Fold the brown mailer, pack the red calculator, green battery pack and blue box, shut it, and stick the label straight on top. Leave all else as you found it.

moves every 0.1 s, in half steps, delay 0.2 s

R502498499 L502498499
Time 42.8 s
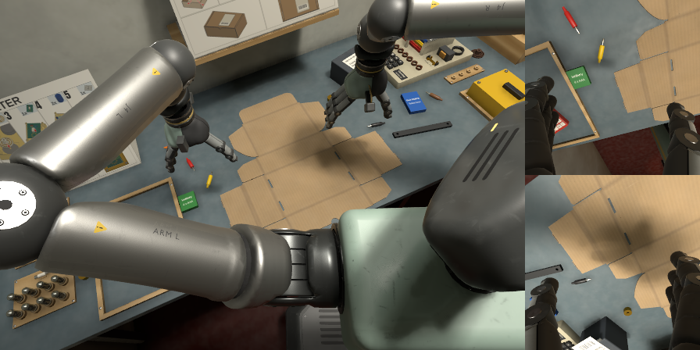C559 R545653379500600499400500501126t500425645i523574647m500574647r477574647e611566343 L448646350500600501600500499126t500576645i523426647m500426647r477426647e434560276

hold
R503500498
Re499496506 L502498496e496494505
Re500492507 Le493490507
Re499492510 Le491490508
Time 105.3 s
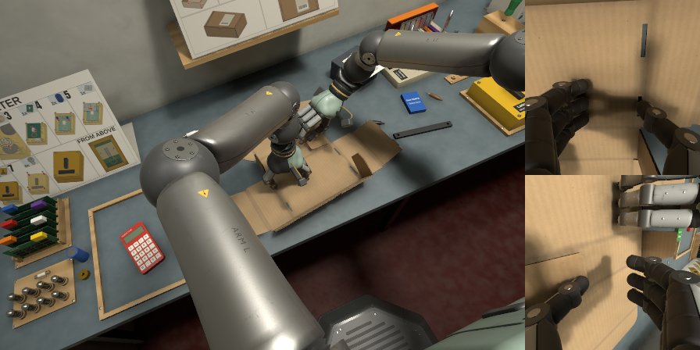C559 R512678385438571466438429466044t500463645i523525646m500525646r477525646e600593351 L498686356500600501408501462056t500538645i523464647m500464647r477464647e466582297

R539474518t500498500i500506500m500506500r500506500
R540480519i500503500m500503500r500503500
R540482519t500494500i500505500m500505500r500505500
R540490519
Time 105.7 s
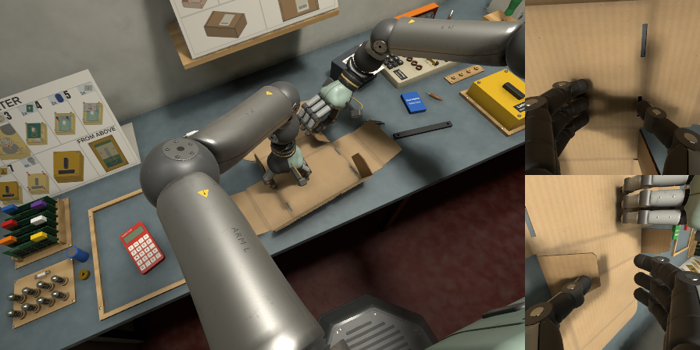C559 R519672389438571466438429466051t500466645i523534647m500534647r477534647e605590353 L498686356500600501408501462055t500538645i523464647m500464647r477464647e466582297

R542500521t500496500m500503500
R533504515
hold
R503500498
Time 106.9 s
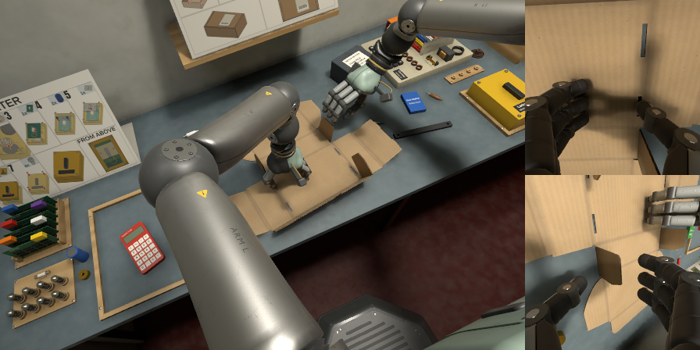C559 R540669396445578470432438462060t500460645i523538647m500538647r477538647e617583355 L498686356501600501408501462055t500537645i523464647m500464647r477464647e465582297

R589520465511500479500
R577528468508500483500
R558534476505500490500
R529544486501500497500
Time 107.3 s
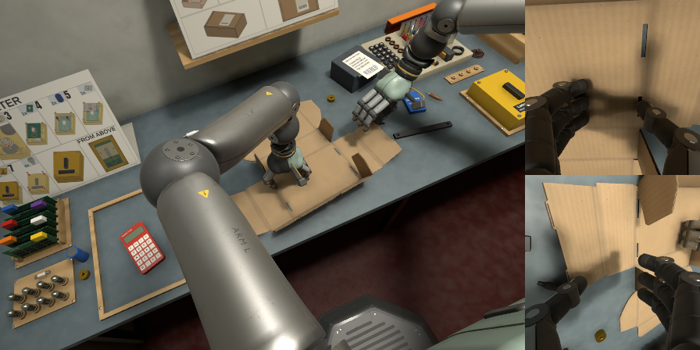C559 R559672391456587476424450458060t500460645i523538647m500538647r477538647e637577355 L498686356501600501408501462055t500537645i523465647m500464647r477464647e465582297

R506550494496500505500 L496522490m500501500
R482534490488498519500
R469510484482500532500
R466496479482500532500
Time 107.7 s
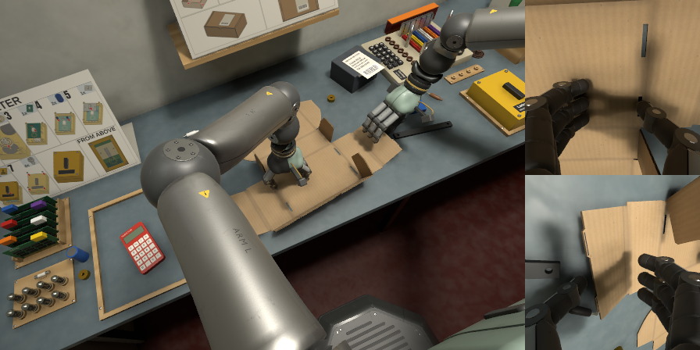C559 R566683387457587476424451458060t500460645i523538647m500538647r477538647e642581353 L498686356501600501408501462055t500537645i523465647m500465647r477465647e466582297

R465498477485500526500
R461500479490500518500
R463500478493500511500 Lt500499500i500498501
R474500485497500507500t500497501 Lm500500501
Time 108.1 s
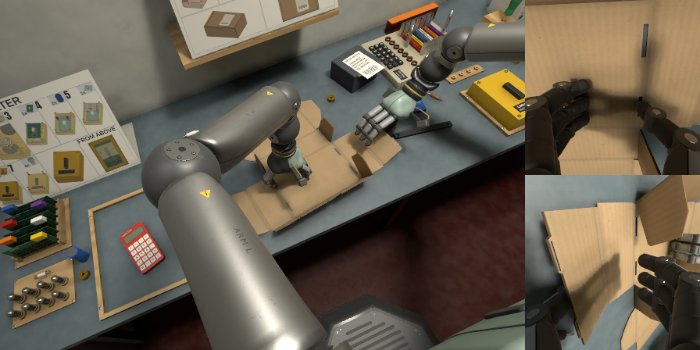C559 R559682383440573467436432465058t500462644i523538647m500538647r477538647e643588352 L498686356500600501408501462055t500538645i523465646m500465646r477465646e466582297

R489498493t500496501i500501500m500501500r500501500 Lr500497501
R494490494498500504500t500494501i500503500m500503500r500503500
R492478495t500495501i500501500m500501500r500501500
R492472495498500504500t500494500i500504500m500504500r500504500
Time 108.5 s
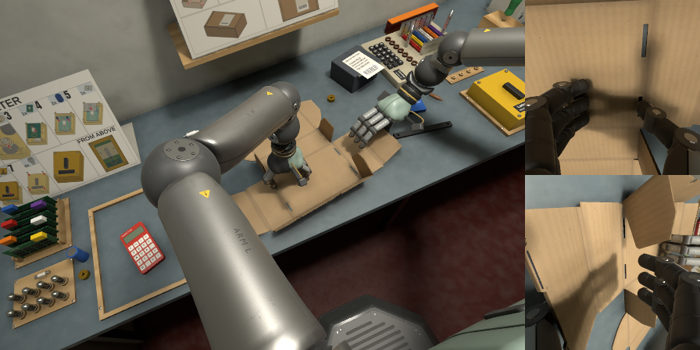C559 R555681381437570466439428466060t500460645i523538647m500538647r477538647e643591352 L498686356500600501408501462055t500537645i523465646m500465646r477465646e466582297

R490468495499500506500t500495500r500504500
R485464491497500507500 Li500498501
R479460489496500505500i500502500m500502500e500484504 Lm500500501
R474460485498500504500t500502500 Lt500499500
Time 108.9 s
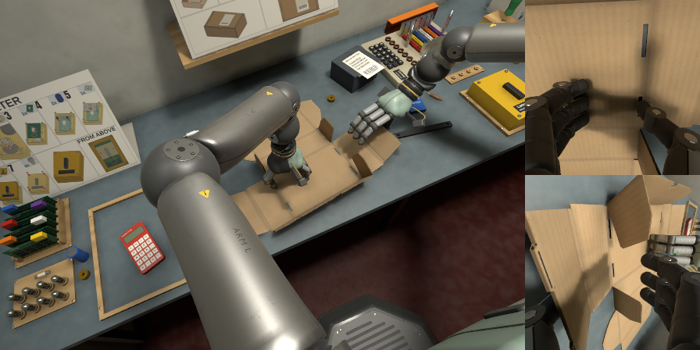C559 R554675380435567464442426467072t500451645i523541647m500542647r477542647e645589351 L498686356500600501408501462055t500537645i523465646m500465646r477465646e466582297

R469462484t500504500
R464468480t500506499 Li500497501
R457476477t500506499
R453496473498500501500t500506500
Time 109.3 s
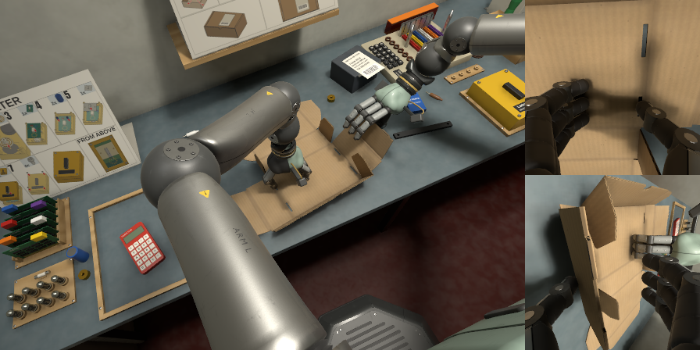C559 R548667377433565464443424469075t500450645i523543647m500543647r477543647e646586351 L498686356500600501408501462055t500537645i523465646m500465646r477465646e466582297

R455518476t500505500
R485524491 Lm500499501r500497501
R517520508t500503500 Lt500499500
R531522516 Lr500497501
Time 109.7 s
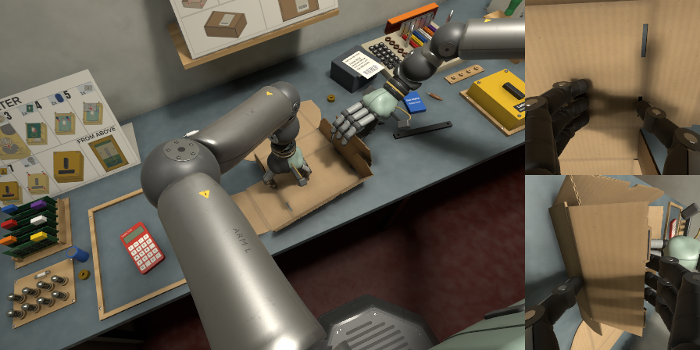C559 R540667372433565463443424469069t500456645i523543647m500543647r477543647e643588352 L498686356500600501408501462055t500537645i523465646m500465646r477465646e466582297

R529524517
R528526515
R525524513t500500501 Lm500500501
R517516508
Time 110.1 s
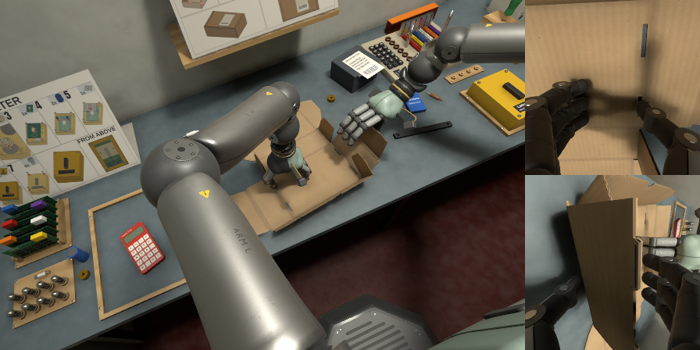C559 R546672376433564463443424469068t500457644i523543647m500543647r477543647e644589352 L498686356500600501408501462055t500537645i523464646m500464646r477464646e465582297

Rt500498500
hold
hold
Rt500499500
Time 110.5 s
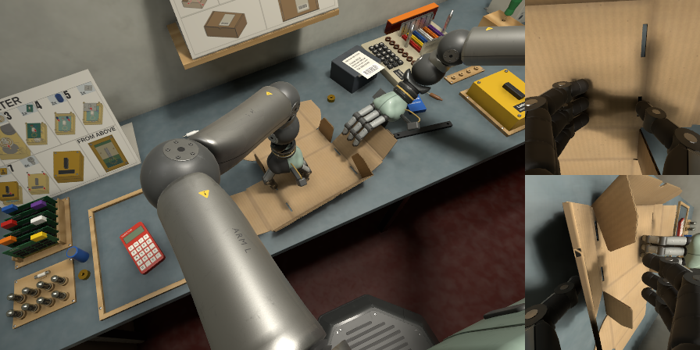C559 R549675377433564463443423469069t500456645i523543647m500543647r477543647e644591351 L498686356500600501408501462055t500537645i523464646m500464646r477464646e466582297

hold
R497498499
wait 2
R497500499
hold
R501494502t500498500i500502500m500502500r500502500 L497518492t500498501i500500501m500502501r500500501
R516468507502498499500t500495500i500506500m500505500r500505500 L497498492t500495500i500505500m500505500r500505500
R530438514504498495500t500492500i500509500m500509500r500509500 L496476490t500491500i500509500m500509500r500509500
R531422509509500485500t500489500i500511500m500511500r500511500 L488460489499496503500t500489500i500512500m500511500r500512500
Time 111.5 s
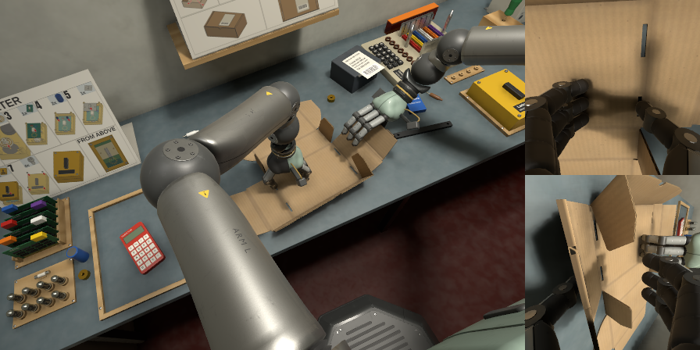C559 R549674378433564463443424469070t500455645i523543647m500543647r477543647e644590351 L498686356500600501408501462055t500537645i523464646m500464647r477464646e466582297

R521418496515500472500t500488500i500512500m500512500r500512500e509424506 L478456483501490502500t500495500i500504500m500504500r500504500
R502424480522500456500t500488500i500511500m500511500r500511500e479412511 L463466478500486500500t500488497i500505499m500506499r500505499
R480434468529500444500e445412518 L453476482501484497500t500499500i500502500m500502500r500501500
R447466457528500447500e402436521 L457488503t500496500i500505500m500505500r500505500
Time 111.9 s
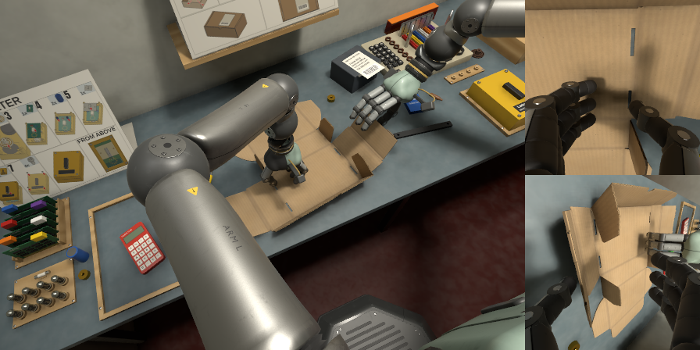C559 R556660380441574468435433464090t500446645i523554647m500554647r477554647e650578351 L495679354499600500409499458037t500528645i523474647m500474647r477474647e462578295

R420498451524500455500e369458521 L466496528500496500500
R408518447522500460500 L474500542t500491498i500504499m500504499r500504499
R405526446522498463500 L476498545t500499500i500501500m500501500r500501500
R411542447517498471500 L477498543t500497499i500502499m500502499r500502499
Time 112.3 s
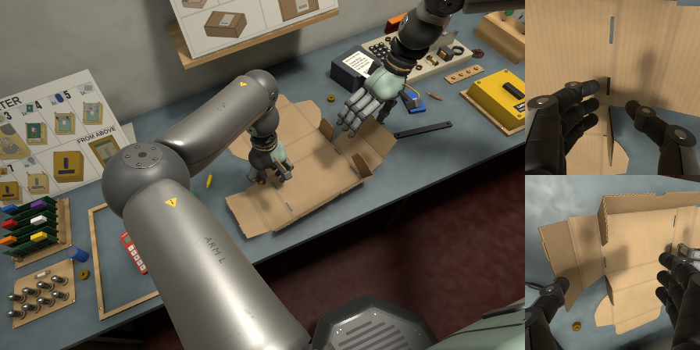C559 R546653372473595485416469454105t500438645i523561647m500561647r477561647e632563355 L486676355500600500412500452029t500524645i523477647m500477647r477477647e459576293

R420556451514500477500 L477498538t500501501i500501500m500501500r500501500
R446568466509500485500 L486498523t500502500i500500501m500500501
R471574480505500492500e431540480 Lt500496499i500502500m500502500r500502500
R493574493 L504500500t500500501i500500501m500500501r500500501
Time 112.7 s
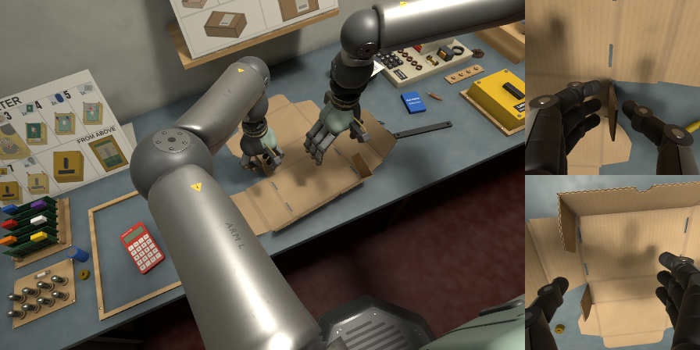C559 R527662362497600498413496452106t500437645i523561647m500561647r477561647e599564353 L481676365500600500413500452024t500521644i523479646m500479646r477479646e466577298

R501572497 Lt500497501i500504500m500504500r500503501
R502564499 L503498498t500497501i500505500m500505500r500504500
R502552499 Lt500496501i500506500m500506500r500505500
R502538499 Lt500495500i500505500m500505500r500506500
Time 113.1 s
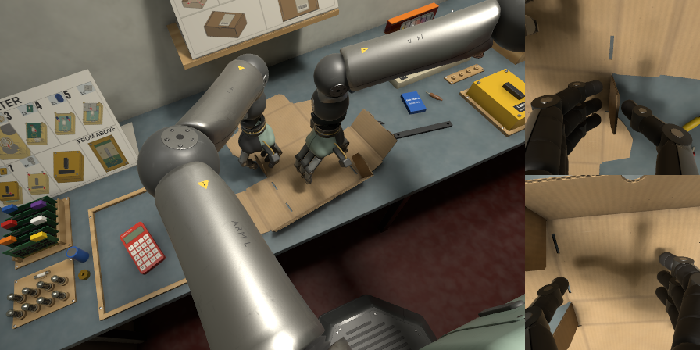C559 R523678359501600500412500452106t500437645i523561647m500561647r477561647e589573350 L480676366500600500413500452022t500520645i523480647m500480647r477480647e467577299

R503528498 Lt500495500i500505500m500505500r500505500
R502524496 Lt500494500i500505500m500506500r500505500
R502526496 Lt500495500i500505500m500506500r500505500
R503528498 Lt500495500i500505500m500506500r500505500
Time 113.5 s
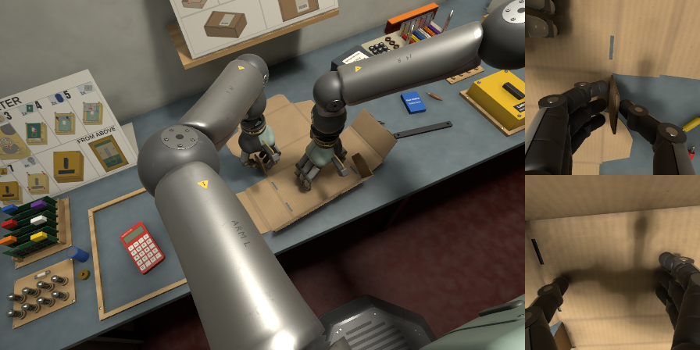C559 R523687359500600500412500452106t500437645i523561647m500561647r477561647e588579349 L480676366500600500413500451013t500516645i523486647m500486647r477485647e467577298

Rt500501500m500501500 Lt500494500i500506500m500506500r500505500
Lt500494500i500506500r500506500
Lt500495498i500503499m500504499r500503499
L502500499t500485492i500507496m500508496r500507497
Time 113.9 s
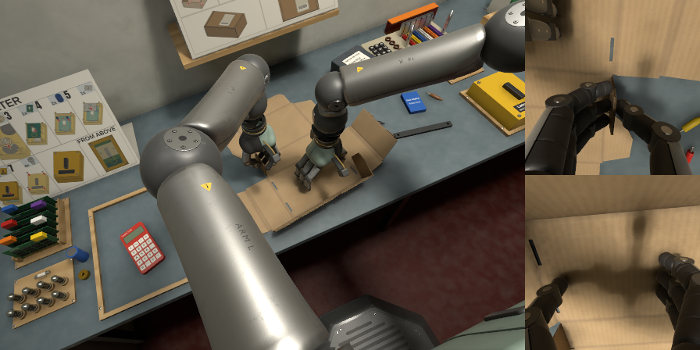C559 R523688359499600499413499451106t500437645i523561647m500560647r477561647e588580349 L481676366500600500413500452001t500510645i523492647m500492647r477491647e467578299

Rm500501500 L509496487507500503500t500476485i500512493m500513493r500511494
Rt500502501r500499500 L516490476513500506500t500474483i500513493m500515492r500513493
L521490466515500509500t500474484i500514493m500516492r500514493
Re491518494 L523492462515500509500r500513494e460486471
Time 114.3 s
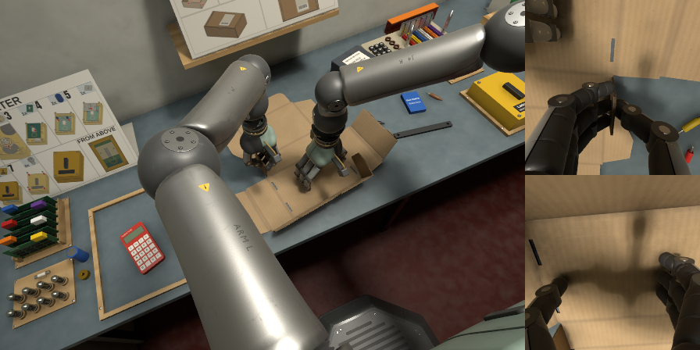C559 R523688359499600499413498451106t500437644i523561647m500561647r477561647e588580349 L481676366499600501413500451000t500509645i523493647m500493647r477493647e465577297

Rt500502502i500501500m500501500r500499500 L524496459515500509500
R506526501503502498500t500503502 L525498461514500508500r500511495
L519500474508502502500
Rt500504502i500499501
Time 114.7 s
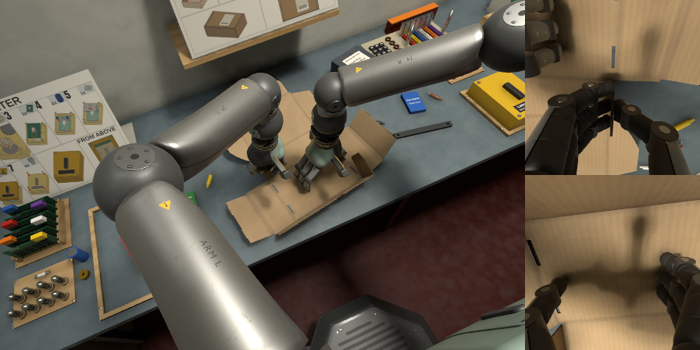C559 R522688359499600499413499450109t500436644i523562646m500562646r477562646e587580349 L484675359490598516413499451000t500508645i523493647m500493647r477495645e456575291

Ri500498501r500497501 L510500494i500516492m500516492r500509497
Rt500505501m500498501
Rt500505501i500497501
Rm500497501r500496501 L509500492496498498500
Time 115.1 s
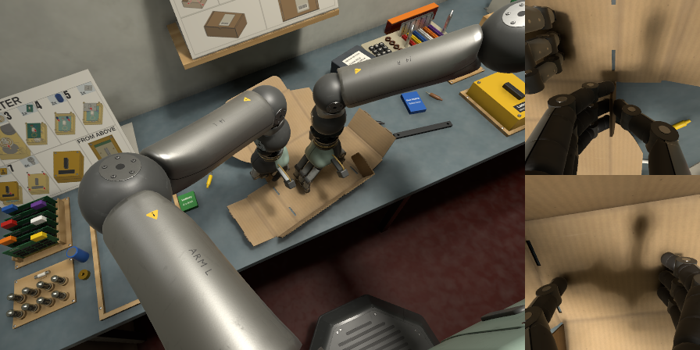C559 R522688359500600499413499450109t500436645i523563646m500563646r477562646e587580349 L486675356489597521412500452000t500508645i523493647m500493647r477495645e453575288

Rt500505501 L513502480496492498500
Rt500506501i500496501 L519506467497486499500
Ri500496502m500496502 L525514461504490502500
Ri500495502r500495502 L525520461509498506500
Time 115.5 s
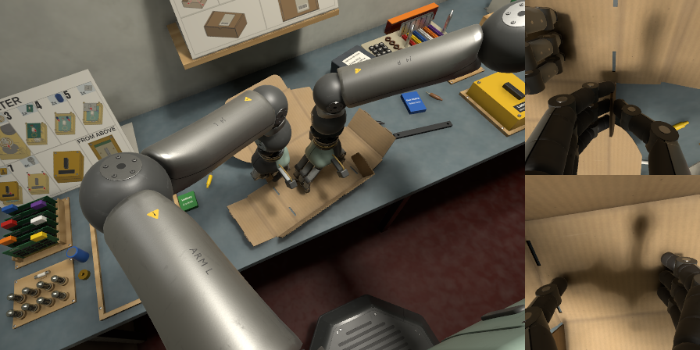C559 R522688359500600499413499450109t500436645i523563646m500563646r477563646e587580349 L486675355488597520414500449000t500508644i523494647m500493647r477495645e453575288

Rm500495502 L524526464
Rt500507502i500494502r500495502 L520530468496500498500
Rt500505501i500496501m500497501r500496501 L516532476489500493500
Rt500506502 L511534484482500490500t500476486i500517490m500518491
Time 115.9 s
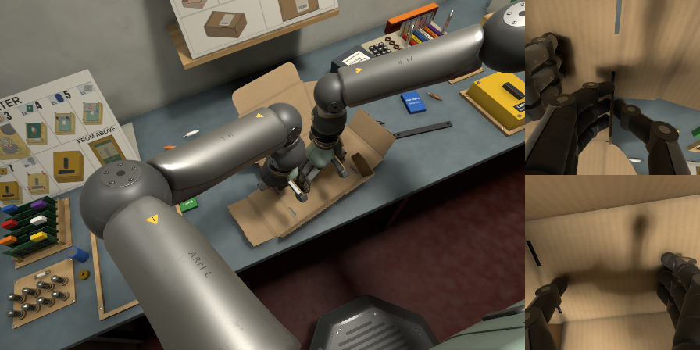C559 R523688359499600499413499450109t500436645i523563646m500563646r477562646e587580349 L490678349483595526416500445000t500507644i523493647m500493647r477494646e453578287

Rt500509502i500495501m500495501r500495501 L506534491480500487500
Rt500512502i500493501m500494501r500494501 L503534493480500487500
L501526497
Rt500511502i500494501 Lt500477487i500508497m500520491r500512496
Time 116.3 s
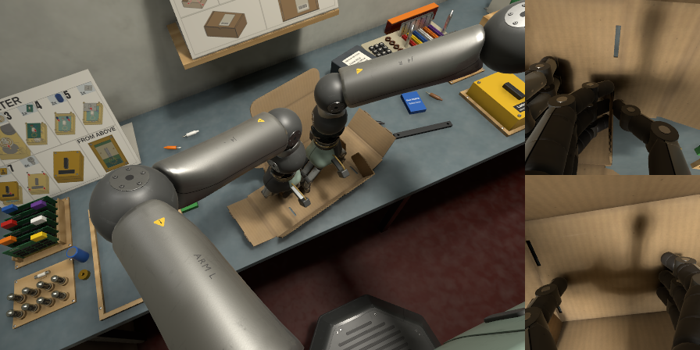C559 R523688359499600500413499450109t500436645i523563646m500563647r477562647e587580349 L492683346489598518416500445000t500507644i523493647m500493647r477494646e453581288

Li500497503m500522489r500513495
Rt500510501m500494501r500494501 Li500492505m500523489
R506524501 L494512499
R506508501t500507501i500496501m500496501r500496501 L494516499t500479487i500496502m500524488
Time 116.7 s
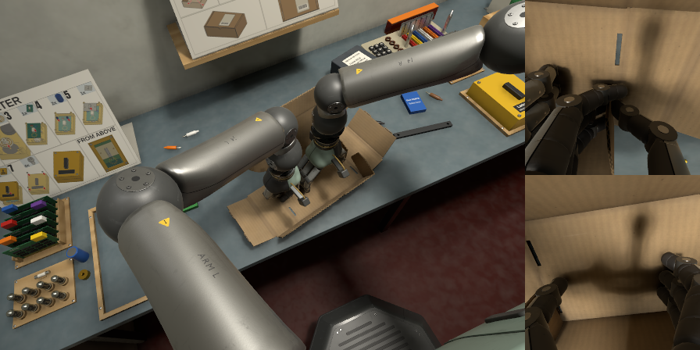C559 R523688359499600500413499450109t500436645i523563646m500563646r477562646e587580349 L493685346492599514416501446000t500505643i523506641m500491647r477494646e454582288

R506486501t500502501m500497501r500497501 L494518499
R510454496502494499500t500503500i500494500m500495500r500495500 L493516497t500479486i500504497m500518492r500513494
R514422489501482502500t500505500i500492500m500493500r500493500e532440513 L492516495496498500500e509502506
R529408482502466503500t500509500i500490500m500490500r500490500e548422517
